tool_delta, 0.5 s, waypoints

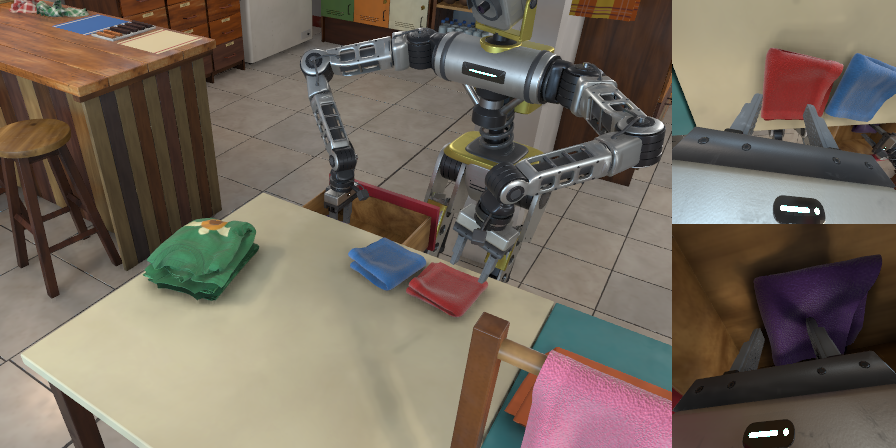R 18 942 1388, -2 100 -4, -55 -4 -84, 60. L 275 728 919, -17 98 7, -73 -17 67, 58. Base. Camera 1659, 0 56 83, 100 -1 0

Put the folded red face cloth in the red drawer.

R474510376496521501500 L500500500 B500500500
